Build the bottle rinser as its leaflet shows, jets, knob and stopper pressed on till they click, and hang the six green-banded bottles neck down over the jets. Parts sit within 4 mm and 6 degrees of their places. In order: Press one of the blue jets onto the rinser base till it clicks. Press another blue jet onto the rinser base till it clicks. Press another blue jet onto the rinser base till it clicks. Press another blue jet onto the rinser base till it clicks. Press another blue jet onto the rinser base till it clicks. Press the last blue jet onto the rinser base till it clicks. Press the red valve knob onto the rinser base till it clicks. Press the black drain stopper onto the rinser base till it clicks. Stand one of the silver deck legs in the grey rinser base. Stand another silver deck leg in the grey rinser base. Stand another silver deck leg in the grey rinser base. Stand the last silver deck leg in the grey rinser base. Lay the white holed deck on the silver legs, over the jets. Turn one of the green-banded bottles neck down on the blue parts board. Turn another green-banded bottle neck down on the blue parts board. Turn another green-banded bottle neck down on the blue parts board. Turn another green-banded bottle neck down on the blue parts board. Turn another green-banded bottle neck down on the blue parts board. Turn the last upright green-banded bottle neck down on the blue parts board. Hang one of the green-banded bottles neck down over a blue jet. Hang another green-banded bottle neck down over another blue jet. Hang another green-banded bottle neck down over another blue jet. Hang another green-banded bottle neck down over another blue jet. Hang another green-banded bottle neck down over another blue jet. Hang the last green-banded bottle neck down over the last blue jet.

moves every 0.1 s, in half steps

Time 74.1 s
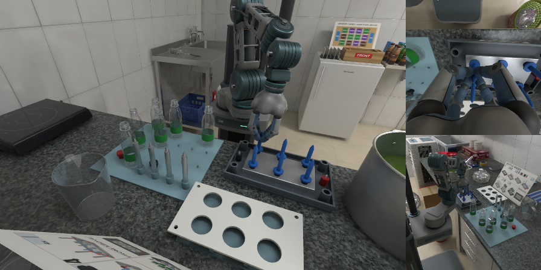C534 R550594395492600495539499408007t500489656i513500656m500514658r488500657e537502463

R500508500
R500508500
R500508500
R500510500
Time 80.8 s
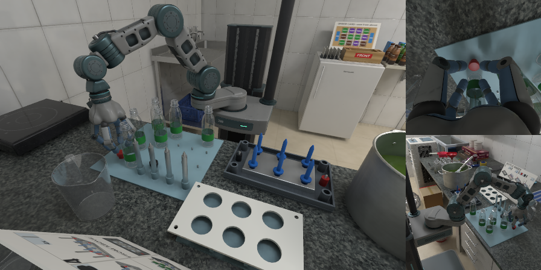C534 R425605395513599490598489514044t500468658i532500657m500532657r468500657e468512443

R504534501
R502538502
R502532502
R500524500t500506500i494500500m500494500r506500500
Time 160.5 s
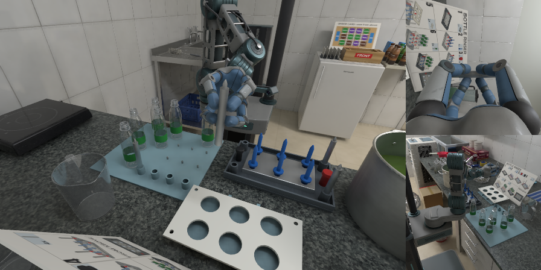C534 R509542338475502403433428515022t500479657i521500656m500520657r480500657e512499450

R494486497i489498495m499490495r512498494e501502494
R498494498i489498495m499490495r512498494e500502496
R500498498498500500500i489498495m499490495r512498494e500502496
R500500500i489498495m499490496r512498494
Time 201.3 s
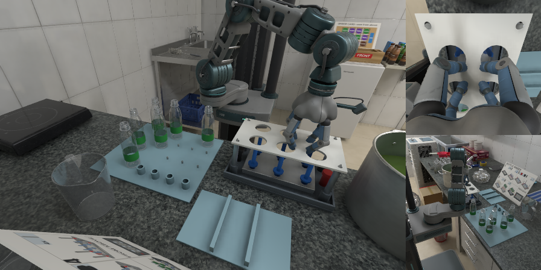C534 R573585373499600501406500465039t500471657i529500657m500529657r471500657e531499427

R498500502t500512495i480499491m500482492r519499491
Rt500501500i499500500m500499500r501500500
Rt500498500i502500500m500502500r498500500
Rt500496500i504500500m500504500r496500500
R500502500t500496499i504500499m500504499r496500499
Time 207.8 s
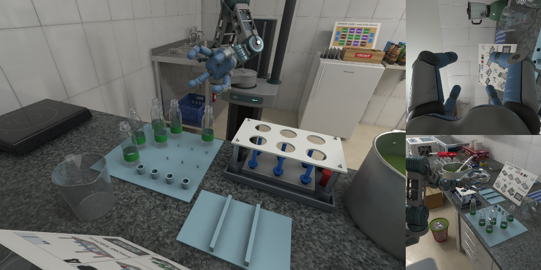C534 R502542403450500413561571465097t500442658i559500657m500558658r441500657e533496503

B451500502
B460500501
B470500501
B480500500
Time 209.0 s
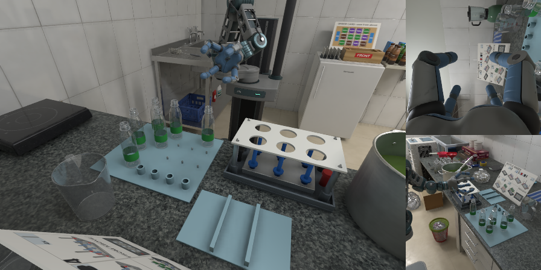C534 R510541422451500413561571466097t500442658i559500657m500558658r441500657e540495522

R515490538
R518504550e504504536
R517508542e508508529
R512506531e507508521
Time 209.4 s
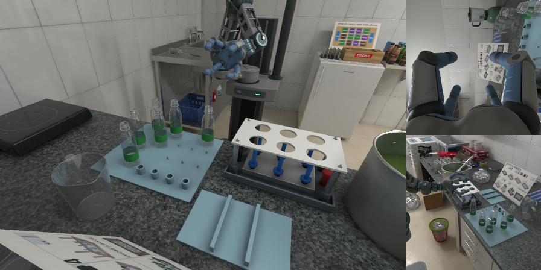C534 R513540431451500413561571466097t500442658i559500657m500558658r441500657e541495529

R506506513
R502506504
R500502502
hold
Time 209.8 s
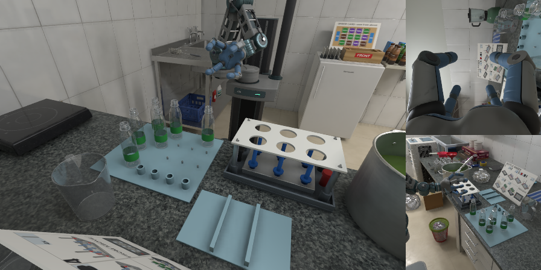C534 R514541433451500413561571466097t500442658i559500657m500558658r441500657e541496530

hold
hold
R500506500
R500514500e502514500
R500524500e500526502
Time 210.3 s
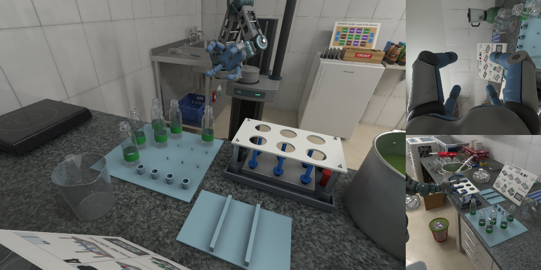C534 R514543433451500413561571465097t500442658i559500657m500558658r441500657e542497530

R500534500e500536500
R500544500e501542496
R500552500e505548493
R500548500e503546496
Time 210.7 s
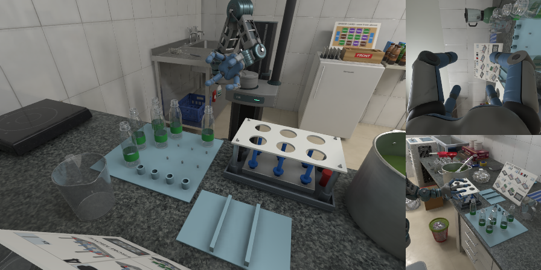C534 R514553433451500413561571466097t500442658i559500657m500558658r441500657e542505529

R500544500e502544498
R500542500e500542498
R500542500e500544500
R500544500e500544500
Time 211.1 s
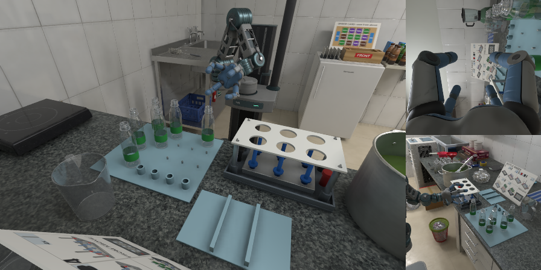C534 R514562433451500413561571465097t500442658i559500657m500558658r441500657e542514529

R500542500e500544502
R500540500e498540502
R500540500e500542500
R500542500e500542500
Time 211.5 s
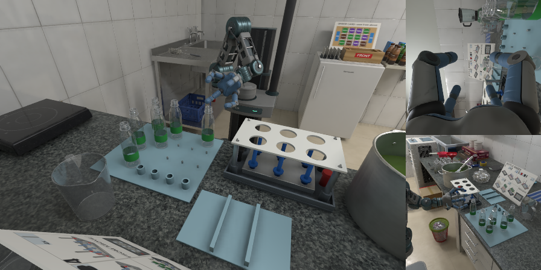C534 R514571433451500413561571466097t500442658i559500657m500558658r441500657e542523529

R500542500e500542498
R500544500e500544500
R500542500e500544502
R500540500e500542500
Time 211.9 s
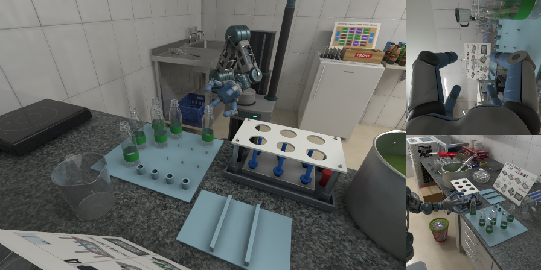C534 R514580433451500413561571465097t500442658i559500657m500558658r441500657e543532529

R500540500e500542500
R500542500e500542500
R500540500e500542500
R500542500e500542500
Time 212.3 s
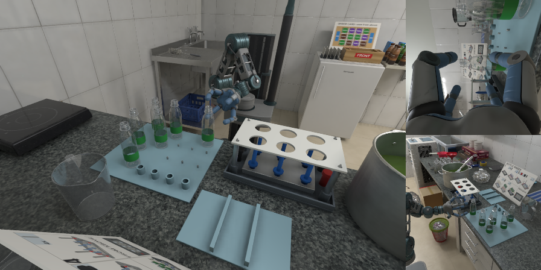C534 R514589433451500413561571466097t500442658i559500657m500558658r441500657e542541529

R500540500e500542500
R500540500e500540500
R500538500e498538502
R500532500e495536507
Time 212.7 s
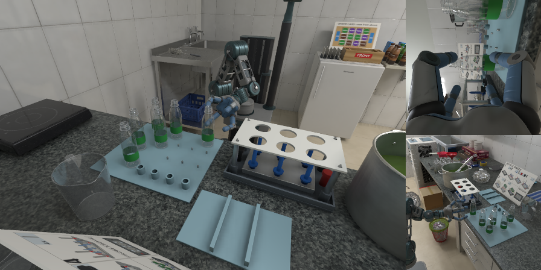C534 R514597433451500413561571466097t500442658i559500657m500558658r441500657e542549529

R500522500e493528509
R500510500e497516504
hold
hold
hold
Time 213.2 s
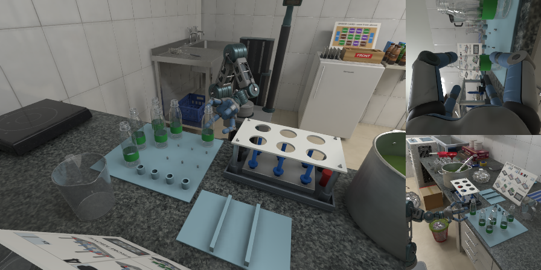C534 R514599433451500413561571466097t500442658i559500657m500558658r441500657e541553530

hold
R493500489
R487500477
R479502462
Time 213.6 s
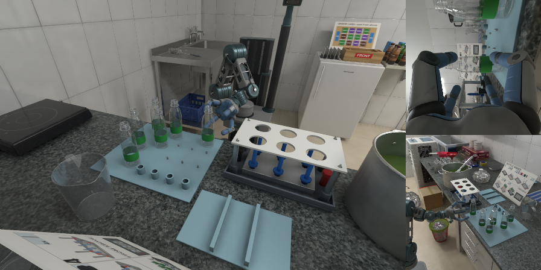C534 R513599430451500413561571466097t500442658i559500657m500558658r441500657e541553529

R474500455
R472502453
R475500457t500504500i495500500m500495500r505500500
R482500466t500503500
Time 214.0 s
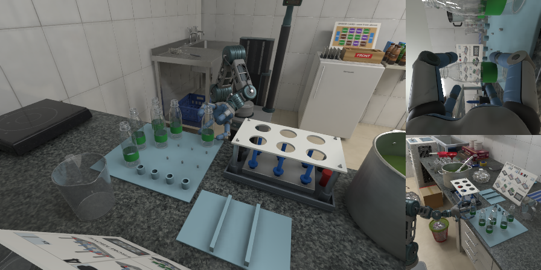C534 R507599420451500413561571465094t500444658i557500657m500556658r443500657e539554523

R487500475t500504500
Rt500512500i488500500m500488500r512500500
Rt500512500i488500500m500488500r512500500
Rt500512500i488500500m500488500r512500500
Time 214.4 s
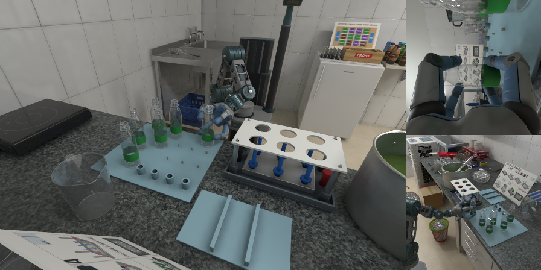C534 R506599418451500413561571466072t500455658i546500657m500546658r454500657e538554521

Ri489500500m500494500r511500500
Rt500502499i498500499m500497499r502500499
Rt500505498i494500498m500492498r506500498
R500502498t500507498i491500497m500488497r509500497
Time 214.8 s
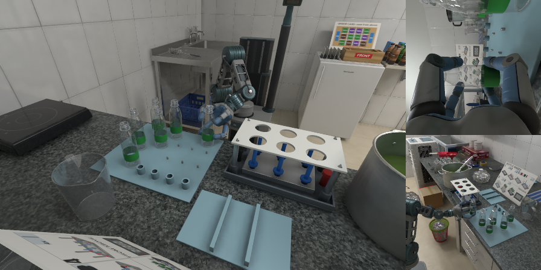C534 R506599418451500413561571466069t500457657i544500657m500545658r456500657e538554521

R500498498t500506498m500489497
R500486500i492500498
R500470500498500496500
R500454500490498483500
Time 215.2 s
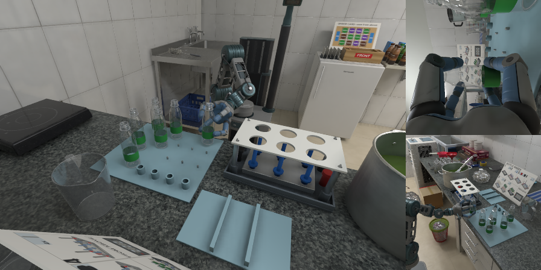C534 R506595418451500413563569465066t500458657i543500657m500543657r457500657e537553523

R500448498482498468500
R496456486472496449500
R496470468466494434500
R493486459462492424500
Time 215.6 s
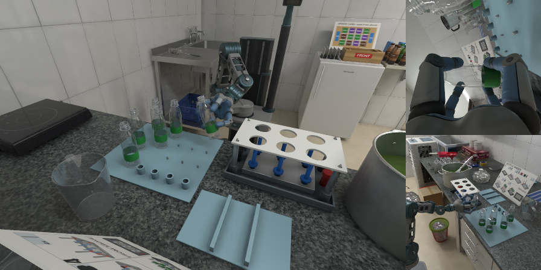C534 R505587413454501411585530456065t500458657i543500657m500542657r457500657e534551528

R493496457460492422500
R491504459462492422500
R491506461462492422500
R489506463464494420500
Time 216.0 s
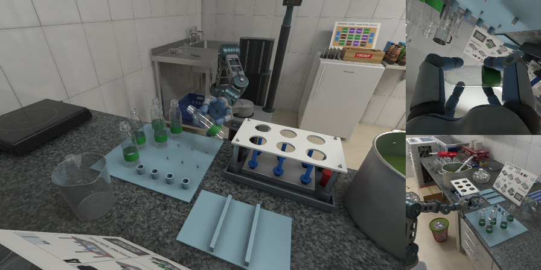C534 R503587405459500409586468461066t500458657i543500657m500542657r457500657e532553524

R491506463466492420500e488514483
R492506465466492420500e486516488
R488506467468492419500
R491506463470492419500
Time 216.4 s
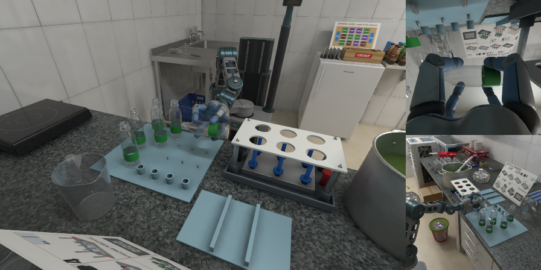C534 R501588397464500407553418479066t500458657i543500657m500542657r457500657e530556520

R489506463470492419500
R491508463470492419500
R489508463472492419500
R489508461474492419500
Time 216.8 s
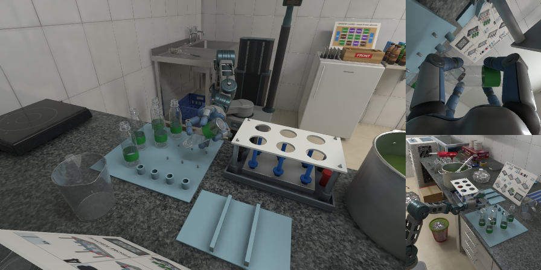C534 R499590389469500405497400501066t500458657i543500657m500542657r457500657e527558515

R489510461474494419500
R489512459477494424500
R489512461480494432500e484526472
R488514465485494441500
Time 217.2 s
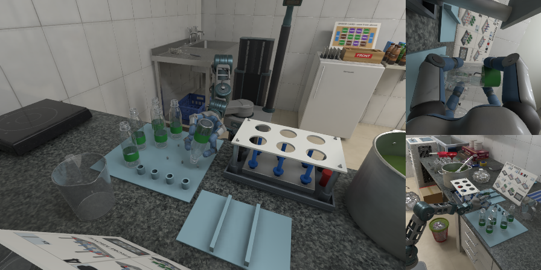C534 R497592380473500404446417515066t500458657i543500657m500542657r457500657e525562509

R490516471488496453500
R493516477492498471500
R496516484496498486500
R499510492
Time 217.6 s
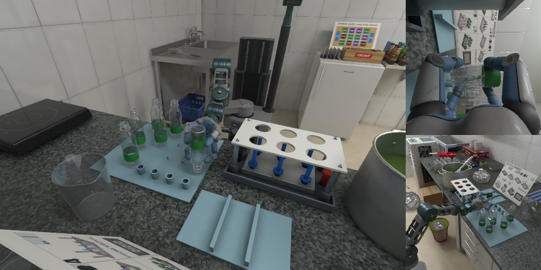C534 R496595376475501403431430518066t500458657i543500657m500542657r457500657e523566504

R500506498
hold
hold
hold
R500508500
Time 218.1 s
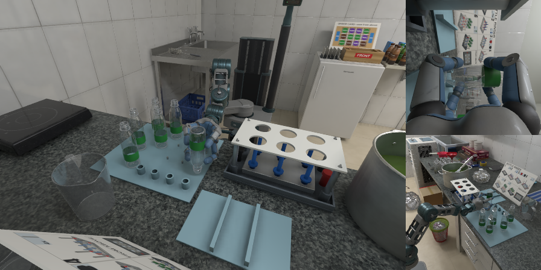C534 R496596376475500403431429517066t500458657i543500657m500542657r457500657e523566504

R500516500
R500516500
R500512500t500503500i494500499m500494499r506500499
Rt500501500i498500500m500498500r502500500
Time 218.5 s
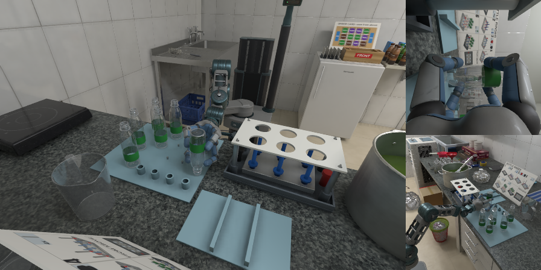C534 R496598376475500403432429518066t500458657i543500657m500543657r457500657e523567503

Rt500499500i501500500m500501500r499500500
Rt500497500i503500500m500503500r496500500
Rt500495500i505500500m500504500r494500500
Rt500489500i509500500m500509500r490500500
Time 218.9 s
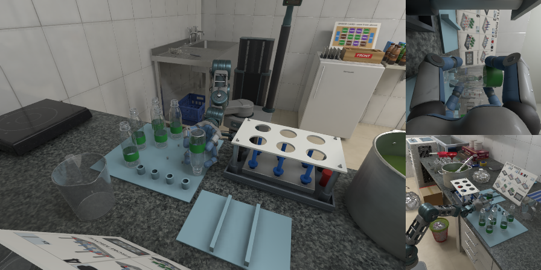C534 R496599376475501403431429517072t500455657i547500657m500546657r454500657e523567503

Rt500491500i508500500r492500500
Ri505500500m500506500
Rm500502500
hold
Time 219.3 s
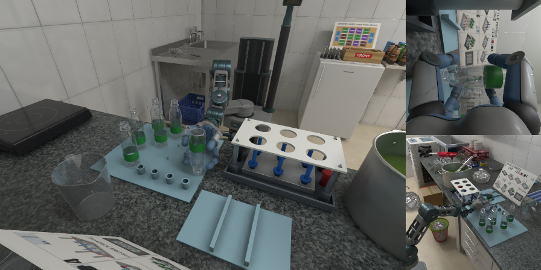C534 R496599376475501403432429517088t500446657i554500657m500553657r447500657e523567503

R500500502t500495500i505500500m500505500r495500500
R504500516
R508500531
R515498553
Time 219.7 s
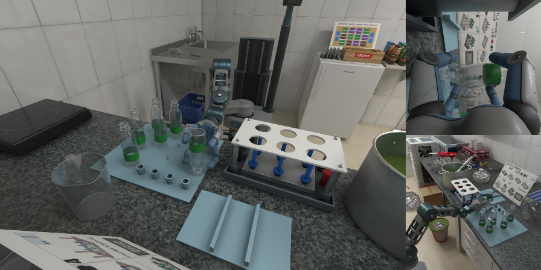C534 R497599379475500403431429517097t500442657i558500657m500557657r443500657e523566505

R519496570500504500500
R521486586500514500500
R519478592500526500500
R505478604500540500500
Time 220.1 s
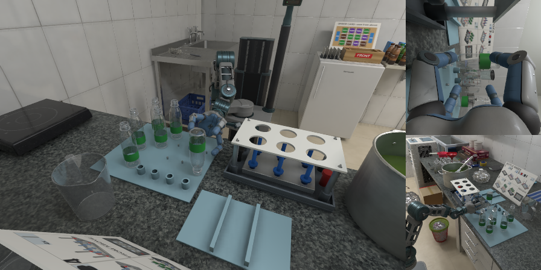C534 R501596396467501406433429523098t500442657i558500657m500558657r442500657e528559517

R486482613500552500500e554490530
R472488616500560500500e552504512
R468492617498562500500e550514496
R469498609498558500500e541514491
